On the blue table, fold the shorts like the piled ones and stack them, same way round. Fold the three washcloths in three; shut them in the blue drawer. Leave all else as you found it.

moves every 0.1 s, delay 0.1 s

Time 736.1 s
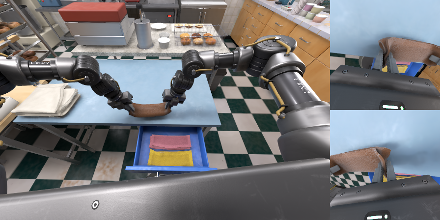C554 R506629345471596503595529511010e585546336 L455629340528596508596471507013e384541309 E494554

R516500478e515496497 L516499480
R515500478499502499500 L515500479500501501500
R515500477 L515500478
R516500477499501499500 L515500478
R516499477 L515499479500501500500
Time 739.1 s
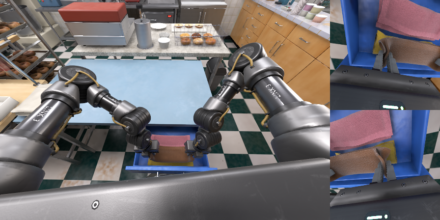C554 R536658288485599496599515498010e575557338 L485658289515599496599485499013e428566323 E494554

R501509496e502517497 L501509498
R500503499
R500500500500500499500
L499500499
hold
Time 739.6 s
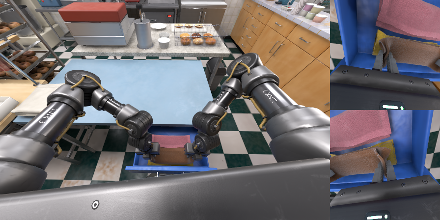C554 R536661287486599496599514498010e575561337 L485661288514599496599486499013e429568323 E494554

hold
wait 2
R500503499 L500503500
R500506499501500499500e500511499 L500506500
R500509499e502515498 L499509500500500501500
R500509499500500498500e503516498 L499509500
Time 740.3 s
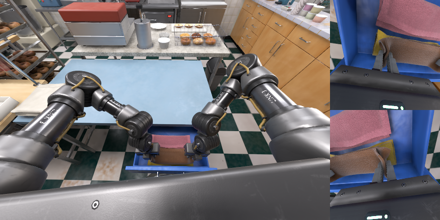C554 R536662287487599497599513498010e576564337 L485662288513599496599487499013e429570322 E494554

R501509499500500498500e502515497 L500509499501500502500
R501508499e502513497 L500509499
R500508499501500498500e502514498 L500508499
R500508500e502513498 L499508499500501501500
R500506500e500508499 L499505499
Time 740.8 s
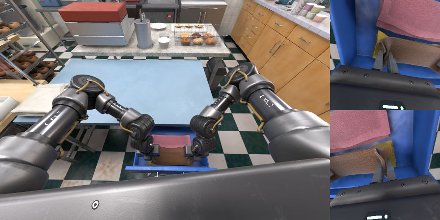C554 R536667287489599497599511498010e577572335 L484667288511599497599489499013e430573322 E494554

hold
hold
hold
L500500500
R500501499 L500502500
R500503499e504509497 L500503500
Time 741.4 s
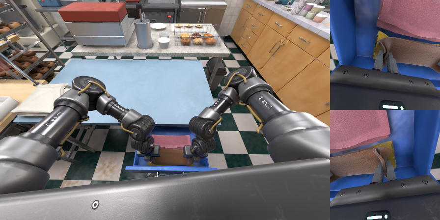C554 R536668287489599497599511498010e577572335 L484668288511599497599489498013e431574322 E494554

R500504500e508511496 L500504500499499501500
R500504500e508511496 L501504500
R500504500500501499500e506510497 L501504500
R500504500e505511497 L500504499
R500504500e505510497 L499504500
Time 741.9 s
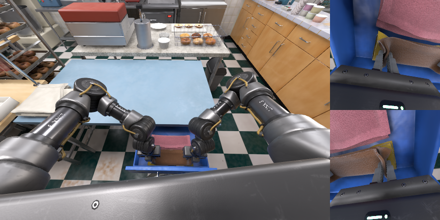C554 R536670287490599497599510498010e581578333 L485670288510599496600490499013e431575321 E494554

R500504500500500499500e505509498 L500504500
R500504500 L500504500
R500504499 L500504500
R500504499500500499500 L500504499500500501500
R500504500 L500504500
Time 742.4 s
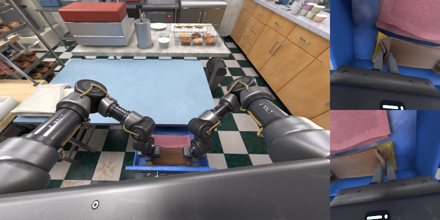C554 R536672287490600497600509498010e582581332 L485672288510599496600490499013e431577321 E494554

R500505500 L500504500
R501505500 L500504500
R500504500 L500504500
R500504500 L500504500
hold
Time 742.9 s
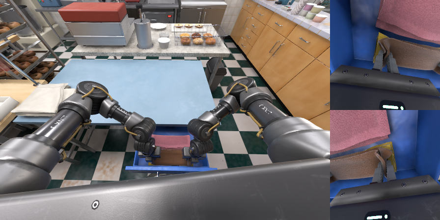C554 R536673287491600497600509498010e583582331 L485674288509600496600491499013e432578320 E494554

R500499500 L500499500
hold
hold
R500501500
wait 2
R502500500500500499510 L499500500500500501510
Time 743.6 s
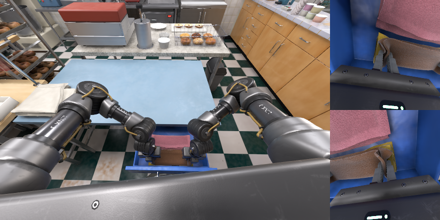C554 R536673287491600497600509498010e582582331 L485673288509600496600491499013e432578320 E494554

R503500500500500499513 L497500500500500501512
R504499500 L496499500
R505499500499500499515 L496499500500500501507
R504499500 L496499500
R504499500500500499507 L496499500500500501506
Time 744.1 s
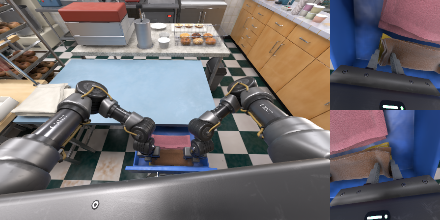C554 R538673287492600496600508498030e584581331 L483673288507600496600492498032e432577321 E494554

R504499499 L496499500
R504499499500500499506 L496499500500500501506
R504499500 L496499500
R504498500500500499507 L496498500500500501506
R504498500500500499500 L496498500
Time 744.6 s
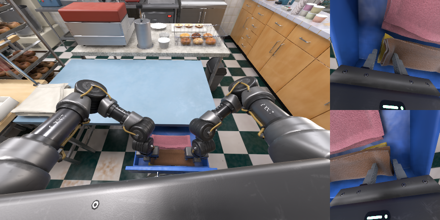C554 R540672286493600496600507498050e584581331 L481672288506600496600494499050e431577321 E494554

R504499500500500499500 L496498500500500501500
hold
hold
hold
hold
hold
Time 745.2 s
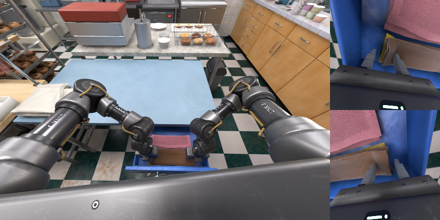C554 R541672286494600496600506498050e584580331 L480672288505600496600495499050e430576321 E494554

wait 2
R501489501 L499490500
R501478501 L499479501
R500471502501500499500 L498471502500501500500
R500472502501501499500 L498472502
R498471504501504499500 L497471504
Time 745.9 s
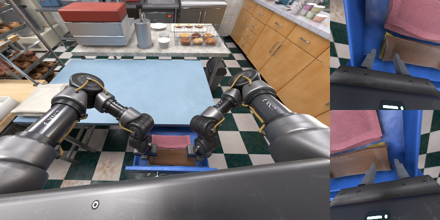C554 R541663287495600497600505497050e580572335 L480663288505600496600495498050e430568323 E494554

R496471505500507500500e481460510 L495472506501500500500
R494473506500509500500e455429512 L493473508501499500500
R493476508500509499500e433409506 L492476509
R492478512501509499500e436414497 L490478510501499500500
R491481513501510499500e456440491 L488479510
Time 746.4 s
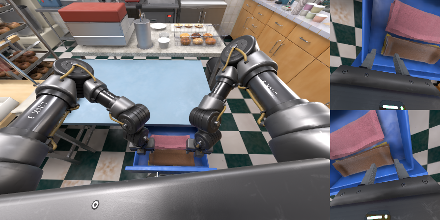C554 R538650291495600499599505484050e558540338 L477650292505600497600494499050e427556324 E494554

R491486511501512500500e479465493 L488481511501499500500
R492492509502515501500e485481495 L489484511501499500500
R490495508503517503500 L488487511501498500500
R488496507503518503500 L486488511501498500500
R487496505503518502500 L484489510501498500500
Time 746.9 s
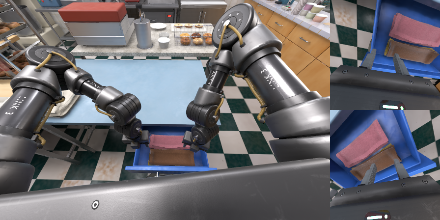C554 R533646295493600504591508460050e549529335 L470642297506600499600494501050e417548323 E494554

R488497505503517502500 L484490510502499500500
R488498505504517502500e481498496 L484491510502499500500
R487498506504518502500e485504497 L484491511501498500500
R486498505503518502500e486505497 L483492512501498499500
R485498505503518503500e485505496 L482492511501498499500
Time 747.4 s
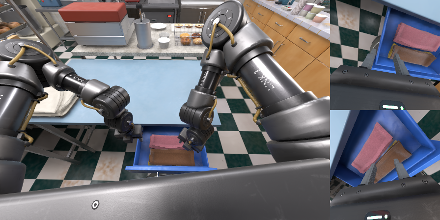C554 R527644298492599512575513436050e541529333 L462638303506600502600494504050e406543320 E494554

R485499505503518503497e484503496 L481493510502499500500
R484499505503518502500e482505495 L481493511502499500500
R485499505503518502500e481505494 L481493511502498500500
R485499505503518502500e482506494 L481493511
R484499505504518502500e484507496 L481493511501498500500
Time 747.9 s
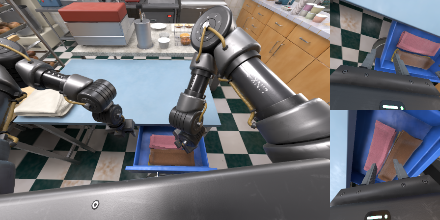C554 R520644300493598519552520417047e533531330 L453635308507600505600493506050e395539314 E494554

R484498505504518502500e485508496 L481494511501498500500
R484499504503518502500e485508495 L481494511502498499500
R485499505503518502500e486507495 L481494511
R485499505503518502500e487509495 L480493511502499500500
R484498505504518503500e489510497 L481493511502498500500
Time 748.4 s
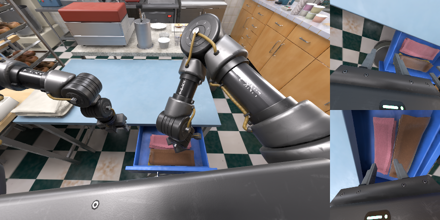C554 R512643302497597526524526406047e527535328 L444632313508599507599492508050e384537308 E494554

R485499505504518503500e488508496 L481493511
R486498505504518503500e485504493 L482493511501498500500
R489499503502514501500 L485494509501499500500
R493499502501508501500 L492496504
hold
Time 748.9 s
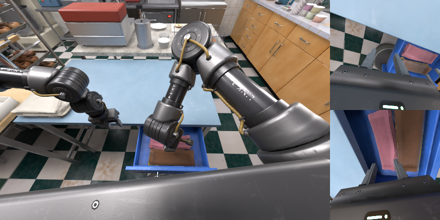C554 R506643304501595530500530405047e522537326 L436629318508599509599491511050e377535302 E494554

hold
hold
hold
hold
B497500500
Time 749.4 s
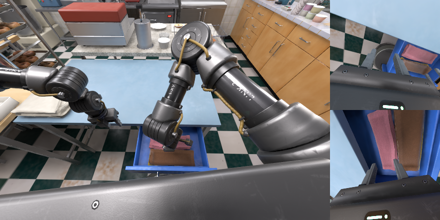C554 R506643304500595530499530405047e521537326 L436629317508599509599491510050e377535302 E494554

B487500500
B473500500
B459500500
B448500499
B441500499
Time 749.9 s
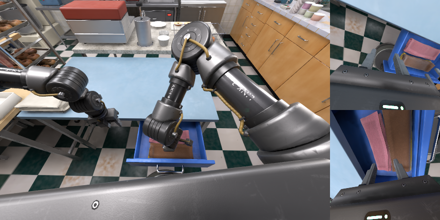C554 R506643304500595530499530405047e522537326 L436629317508599509599492510050e377535301 E494554

B437500499
B436500499
B440500499
B447500500
B458500500
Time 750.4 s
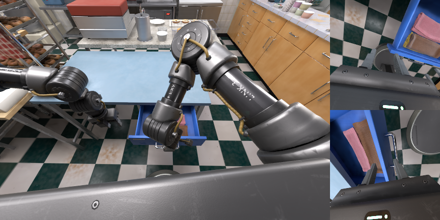C554 R506643305500595531499531405047e521537327 L436629318507599510599492510050e376535303 E494554

B471500500
B485500500
hold
hold
hold
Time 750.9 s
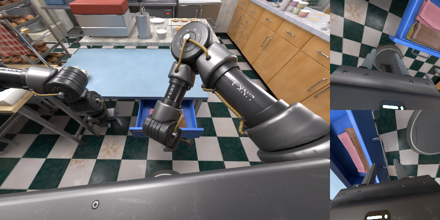C554 R506643304500595530499530405047e521537326 L436629317508599509599492510050e376535301 E494554

hold
hold
hold
hold
R499508503500500500496
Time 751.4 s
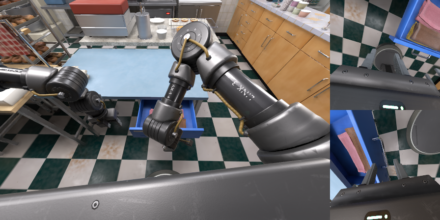C554 R506643304500595530499530405047e521537326 L436629317508599509599492510050e376535302 E494554

R498515505500500500492
R497519507e508526507
R497519508500500500491e512530509
R497520508e512528508
R498520508500500500497e509522504
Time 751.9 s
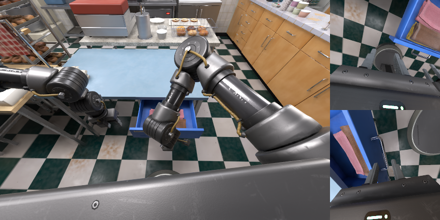C554 R505651307500595530499530405036e525548329 L436629317507599509599492510050e376535302 E494554

R498519507
R497519506501500500497
R498519506
R499519507e511522504
R500519507e517528504
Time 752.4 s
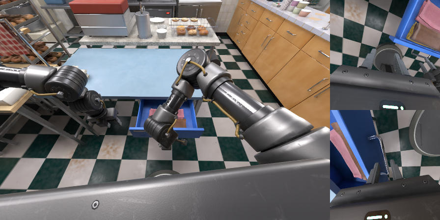C554 R504660311501595531499531405030e528556330 L436628317508599509599491510050e377535302 E494554

R500518506
R500518506
R500518506
R500518506
R500517505e511518501
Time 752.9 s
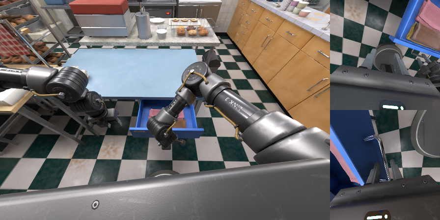C554 R504670314501595531499531405030e533567331 L436629317508599509599491510050e377536302 E494554

R501511503e509515500
hold
hold
hold
hold
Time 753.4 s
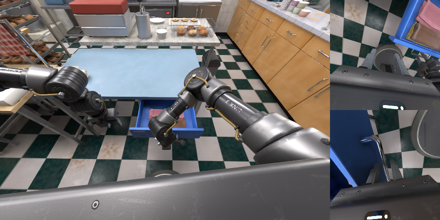C554 R504673315500595531499531405030e536571331 L436629317508599509599492510050e377535302 E494554

R500500500
R500500500500500500470
hold
hold
R500500500
hold
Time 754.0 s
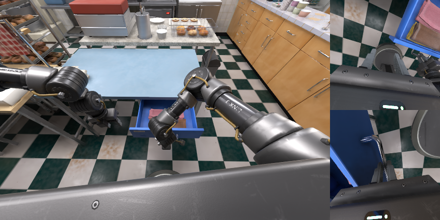C554 R504672315501595531499531405011e536570331 L436629317508599509599492510050e377535302 E494554

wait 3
R500500504501500500500
R500500508502500501500
R500500513504500501500
R500500519506500500500
R500500525507500500500
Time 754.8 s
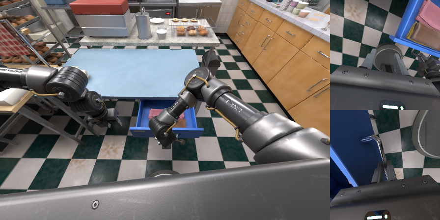C554 R504673318500594534500534406012e536571332 L436629318507599510599492510050e376535303 E494554

R500500527507500500500
R500500527507500500500
R500500526507501500500
R500500526507501500500
R500500527508500501500
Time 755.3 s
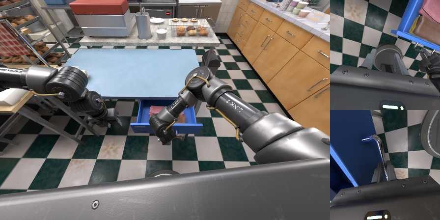C554 R504672325500592540500540408012e537570332 L436629318507599510599492510050e376535302 E494554

R500500527508500500500e506505501
R500499526508500500500e508508501
R500499526507501500500
R500499526508501500500
R500499526508501500500
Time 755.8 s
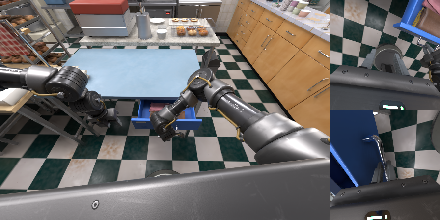C554 R504672335500587549500549413012e539572332 L436628318507599510599492510050e376535302 E494554

R500499526508500500500
R500499526507500501500
R500499526507500501500e506505499
R500499526508500500500e508508500
R500499527508501500500e506508499
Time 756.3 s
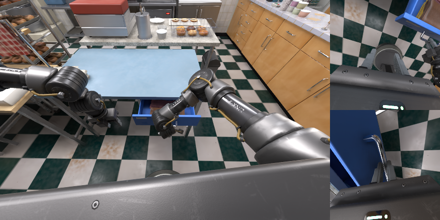C554 R504672343500582557500557418012e541574332 L436629318507599510599492510050e376535302 E494554

R500499528508501500500e505505500
R500499528508501500500e506506500
R500499529508500500500e510508500
R500499529508500500500e509507500
R500499529508500500500e510507500
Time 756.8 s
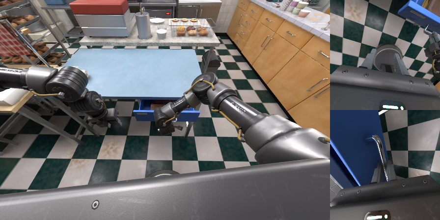C554 R504672352500577563500563423012e545577332 L436629318507599510599492510050e376535302 E494554

R500499528508501500500e510508500
R500498528508501500500
R500498527508500500500
R499498526507500500500
R499498525505500500500e504500501
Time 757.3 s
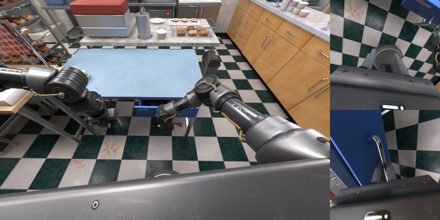C554 R504672361500571571500571429012e547579332 L436629318507599510599492510050e376536302 E494554

R499498523505500501500e506501501
R499498522e506502500
R500499522
R500499522503501500500
R500499518
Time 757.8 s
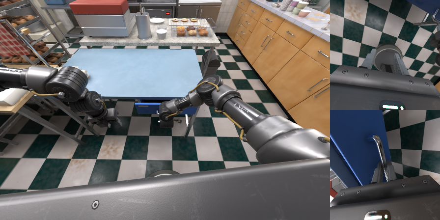C554 R504672369500568573500573432012e550579333 L436628318507599510599492510050e376535302 E494554

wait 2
R499499508
hold
R499499509
R499499511
R499499512
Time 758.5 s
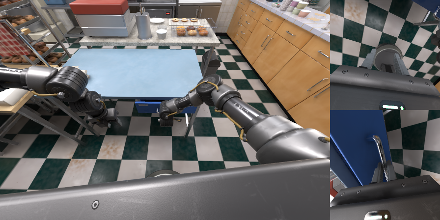C554 R504672370500568573500573432012e549579333 L436629318507599510599492510050e376535302 E494554

R499499513
R500499513e505500501
R500499514e508502501
R500499513e506503500
R500499513
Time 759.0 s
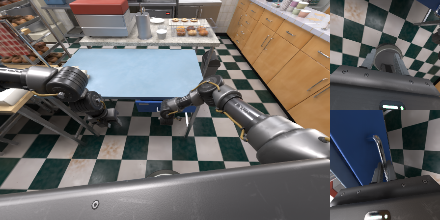C554 R504672373500568573500573432012e551580333 L436629318507599510599492510050e376535302 E494554

R500499513
R500499513
R500499513
R500499513
R500499513
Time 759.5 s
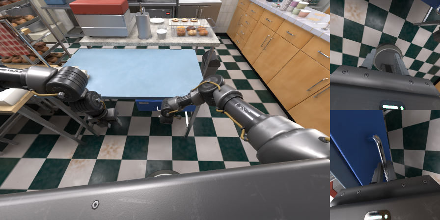C554 R504672375500568573500573432012e552580333 L436629318507599510599492510050e376535302 E494554

R500499512
R500499512
R500499512
R500499511
R500499511
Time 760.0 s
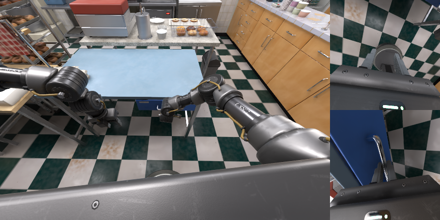C554 R504672377500568573500573432012e551579333 L436629318507599510599492510050e376535302 E494554

R500499511
R500499512
R500499511
R500499511
R500499511
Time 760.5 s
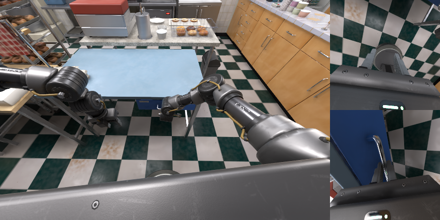C554 R504672378500568573500573432012e551579333 L436629318507599510599492510050e376535302 E494554

R500499512
R500499512
R500499512
R500499511e504502500
R501499511e506503500
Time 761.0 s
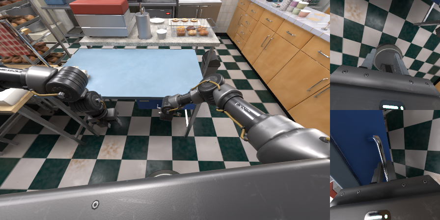C554 R504672380500568573500573432012e552579333 L436629318507599510599492510050e376535302 E494554

R501499511e506503500
R501499512
R501499513
R501499514
R500501502500500500500
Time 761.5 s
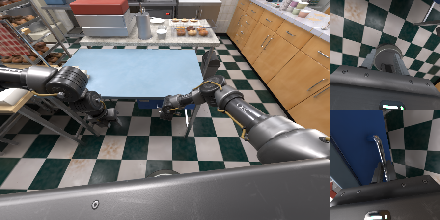C554 R504672381500568573500573432012e553580333 L436628318507599510599492510050e376535303 E494554

R500500502
R500500502501500500500
hold
hold
hold
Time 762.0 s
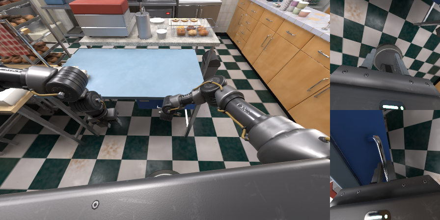C554 R504672380500568573500573432012e554580333 L436629318507599509599492510050e376535302 E494554

R500499502501500500516
hold
hold
hold
hold
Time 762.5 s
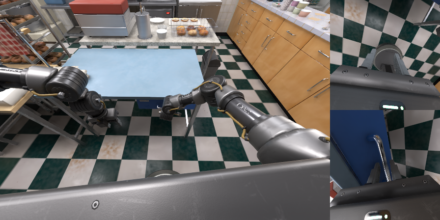C554 R504672380500568574500574432028e554580332 L436629317508599509599492510050e376535302 E494554

hold
R500493492
R500485483
R500480477
R501480477499500501507e507499500
R501481478e505501499
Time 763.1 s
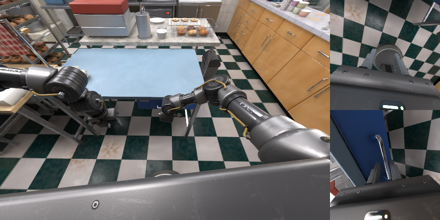C554 R504665373500568573500573432028e557580333 L436629317508599509599492510050e376535302 E494554

R502480478500501500514e503504500
R504480478e500507498
R505479477500500500507e491497499
R506479477e472468506
R507479478500500500507e455444508
